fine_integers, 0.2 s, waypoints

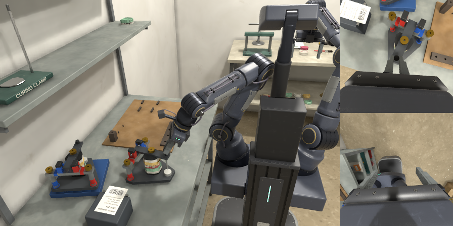R 418 -154 311, 0 0 -100, 0 -100 0, 110. L -214 391 149, -9 48 -87, 98 20 1, 14. Base. Camera -953 124 799, 81 26 -53, 27 -96 -7
41756,-15369,31123,-31412,2,22,11000,-21402,39060,14854,-17169,-21061,-4532,1418,0,0,0

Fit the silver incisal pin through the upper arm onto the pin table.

41761,-15373,31120,-31414,0,15,11000,-21350,39096,13981,-17170,-21053,-4509,877,14,12,-9
